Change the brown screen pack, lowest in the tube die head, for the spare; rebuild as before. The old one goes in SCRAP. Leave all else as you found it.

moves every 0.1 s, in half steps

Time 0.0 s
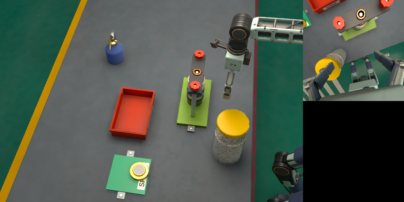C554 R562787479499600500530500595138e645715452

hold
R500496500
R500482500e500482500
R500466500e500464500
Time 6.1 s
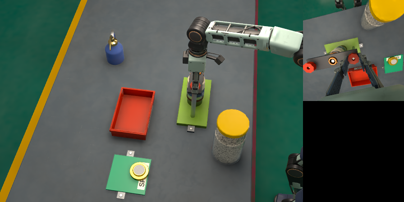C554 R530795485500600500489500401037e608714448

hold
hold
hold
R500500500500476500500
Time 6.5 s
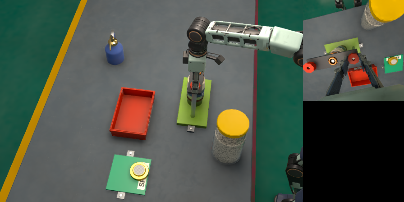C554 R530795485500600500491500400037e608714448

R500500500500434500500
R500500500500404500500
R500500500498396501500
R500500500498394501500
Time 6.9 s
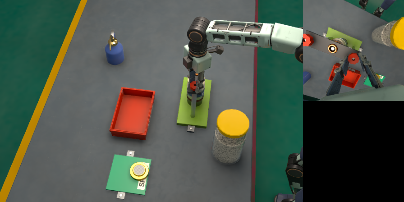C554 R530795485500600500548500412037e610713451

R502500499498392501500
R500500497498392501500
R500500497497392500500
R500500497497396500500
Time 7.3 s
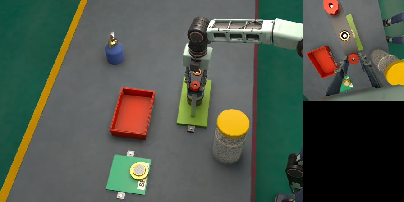C554 R530795485500600501598500482037e611712455

R502500499497394500500
R502500499497392500500
R502500499497394500500
R503500498497394500500
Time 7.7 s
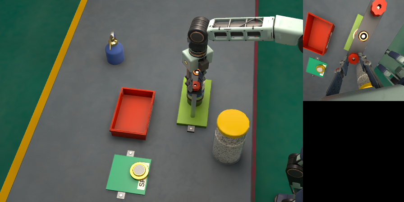C554 R529794485499600501581500558037e613712459

R503500498499394498500
R503500498499394498500
R503500498497396500500
R503500498499394498500
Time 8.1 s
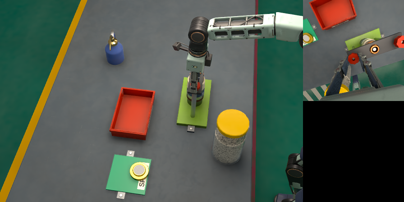C554 R529794485499600501516499599037e614711463

R503500498499392498500
R503500498497392500500
R504500499499394498500
R503500500499396498500
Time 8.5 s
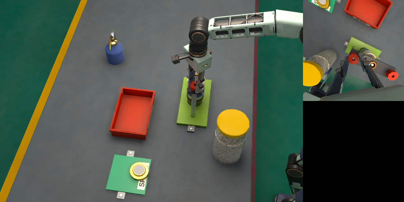C554 R529794485499600501441499581037e615712467

R503500500499394498500
R503500500499392498500
R503500500499394498500
R503500500499394498500
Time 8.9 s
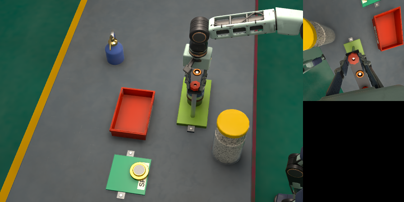C554 R530794485499600501401499513037e616712472

R503500500499394498500
R503500500499394498500
R502498499499394498500
R500498500499394498500
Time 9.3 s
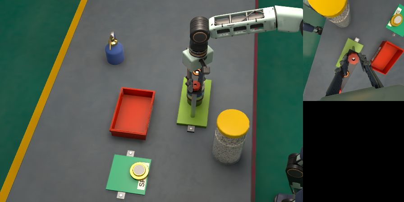C554 R530794485500600501420500439037e616714476

R500498500499392498500
R500498500498416501500
R500498500500460500500
hold
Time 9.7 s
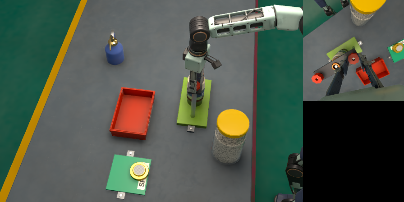C554 R530794485500600500458500409037e616715479

hold
R500498500500500500510
hold
hold
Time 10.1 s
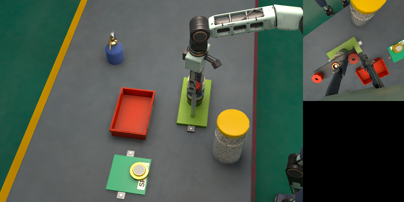C554 R530794485500600500458500409045e616715480

hold
R502502499500508500500
R502502499500546500500
R500500500500588500500
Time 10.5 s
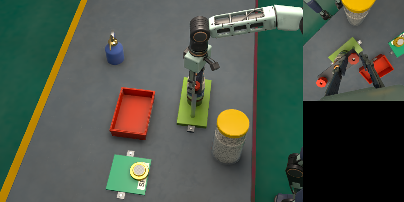C554 R530794485500600500446500416047e617714479

R498500501500608500500
R500500500499612498500
R500500500500612497500
R500500500502610499500
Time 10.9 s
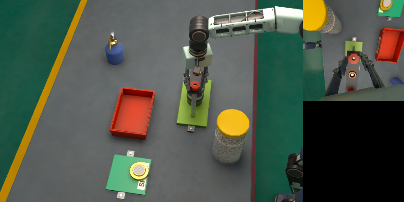C554 R530794485500600500400500492047e616713474

R500500500502610499500
R500500500500612500500
R500500500500612500500
R500500500502610499500
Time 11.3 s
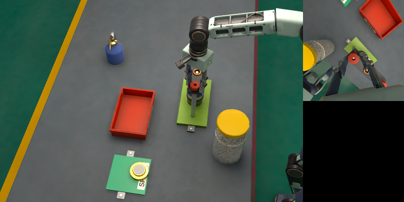C554 R530794485500600500428500569047e615712469

R500500500502608499500
R500500500500610500500
R500500500500614500500
R500500500502610499500
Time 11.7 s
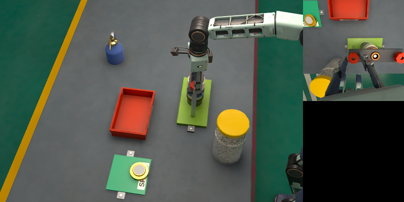C554 R530794485500600500502500600047e614711465

R500500500502612499500
R500500500500610500500
R500500500500612500500
R500500500500610500500
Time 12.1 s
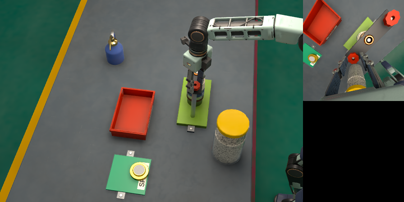C554 R530794485500600500575500566047e613712461

R500500500500612500500
R500500500500610500500
R500500500502610499500
R500500500502610499500
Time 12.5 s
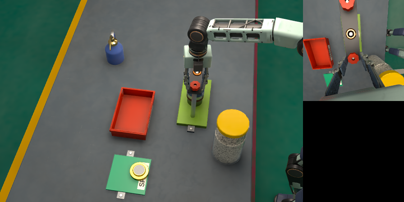C554 R530794485500600500600500490047e612712456

R500500500500612500500
R500502500500612500500
R500502500500612500500
R499500498502610499500
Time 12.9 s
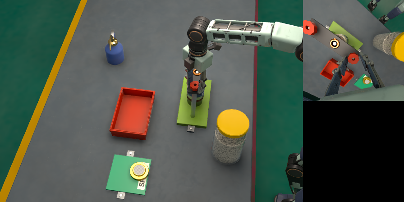C554 R530794485500600500559500420047e610713452

R500500500502610499500
R500500500500604500500
R501500502500566500500
R500500500500524500500
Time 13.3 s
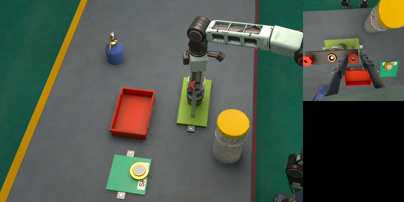C554 R530794485500600500504500400047e609714448

R500500500
R500500500500500500460
R500500500500500500460
R500500500500500500460
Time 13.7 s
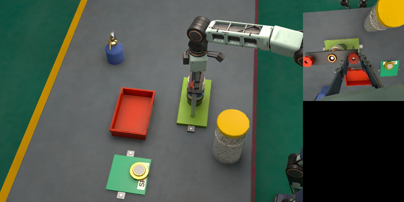C554 R530794485500600500503500400037e609714448

R500500500500498500463
hold
hold
R500500500500492500500
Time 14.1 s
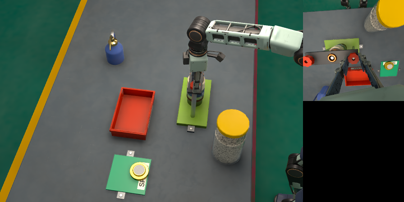C554 R530794485500600500504500400036e609714448

R500500500500454500500
R500500500500414500500
R502500499500392500500
R502500499500390500500
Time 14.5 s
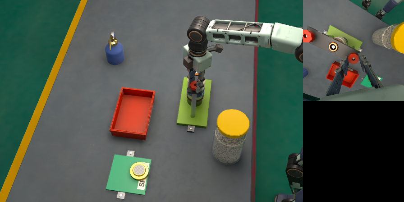C554 R530794485500600500563500422036e610713451

R502500499498388501500
R502500499498390501500
R502500499498390501500
R502500499498390501500
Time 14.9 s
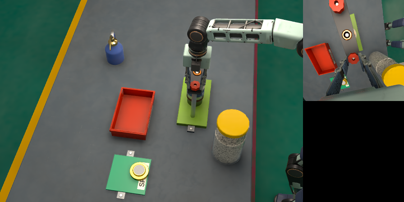C554 R530794485500600500600500493036e611712455

R502500499498386501500
R502500499498386501500
R502500499497390500500
R502500499497390500500
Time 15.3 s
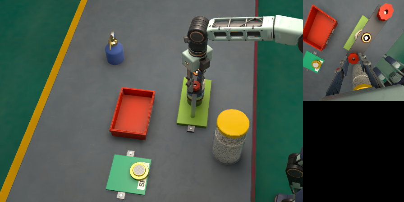C554 R529794485500600501572500570036e612712460

R502500499497390500500
R503500498497390500500
R503500498497388500500
R502500499497388500500
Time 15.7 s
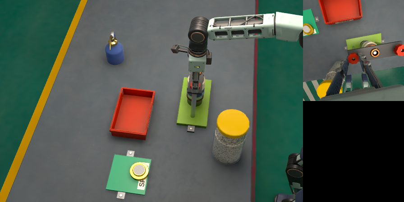C554 R529794485500600501498499600036e614711464

R502500499497388500500
R502500499497388500500
R503500500497390500500
R503500500497390500500
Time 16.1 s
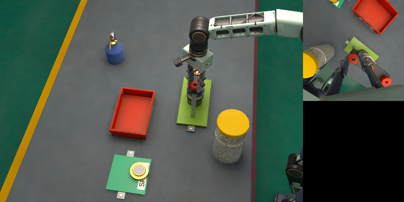C554 R529794485499600501424499565036e615712468

R502500499499388498500
R502500499499390498500
R502500499499388498500
R502500499499388498500
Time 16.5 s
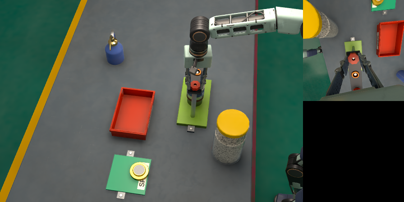C554 R530794485499600501401499489036e616712473

R502500499499386498500
R502500499499388498500
R502500499499390498500
R502500499500396500500
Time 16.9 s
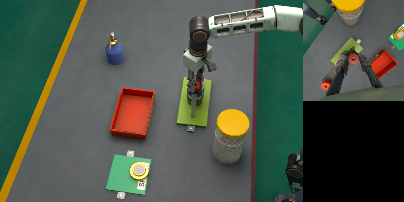C554 R530794485500600500441500419036e616714478

R502500499500436500500
R502500499500476500500
hold
hold
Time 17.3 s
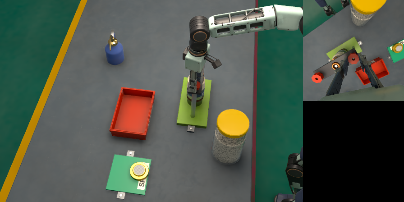C554 R530794485500600500458500409036e617715479

R502500499500502500511
hold
hold
hold
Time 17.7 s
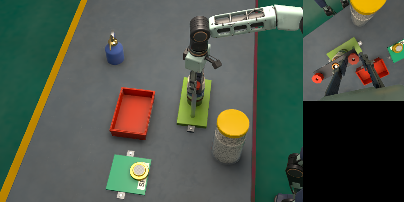C554 R530794484500600500458500409047e617715479

R498500501500508500500
R498500501500546500500
R500500500500588500500
R499498498500606500500
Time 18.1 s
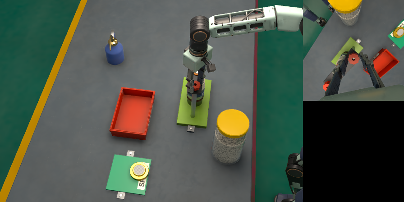C554 R530794485500600500430500428047e616714477

R500500500500610500500
R500500500500612497500
R500500500500610497500
R500500500502610499500
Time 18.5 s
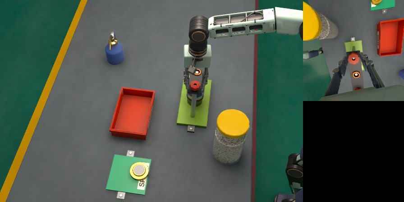C554 R530794485500600500401500513047e615713472

R500500500500610500500
R500500500500610500500
R500500500502612499500
R500500500502612499500
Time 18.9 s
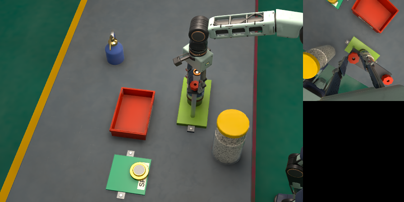C554 R530794485500600500442500582047e615712468

R500500500500612500500
R500500500500612500500
R500500500502612499500
R500500500502612499500
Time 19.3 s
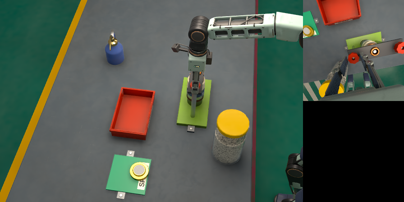C554 R530794485500600500522500598047e614711463

R500500500500610500500
R500500500500612500500
R500500500500610500500
R500502500502608499500
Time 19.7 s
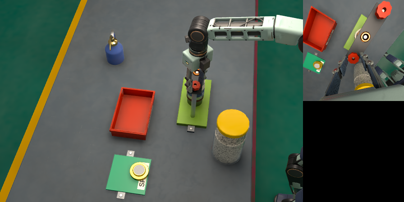C554 R530794485500600500587500549047e613712459

R500500500502612499500
R500500500500610500500
R500500500500610500500
R500500500500610500500
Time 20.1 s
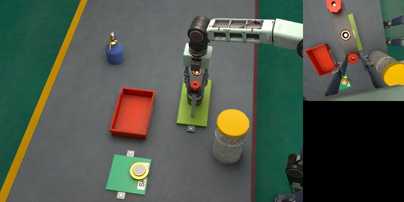C554 R530794485500600500595500469047e611712455

R500500500502610499500
R500502500502610499500
R500500500500610500500
R500500500500610500500
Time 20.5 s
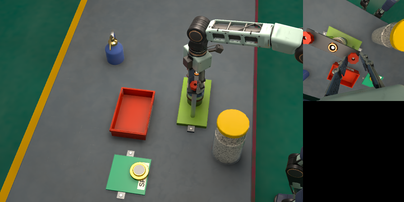C554 R530794485500600500541500409047e610713451

R501500502502604499500
R500500500502564499500
hold
hold
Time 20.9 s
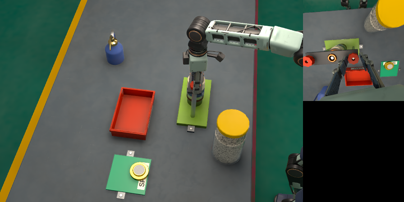C554 R530794484500600500503500400047e608714448

R500500500500500500460
R500500500500500500460
R500500500500500500460
R500500500500500500461
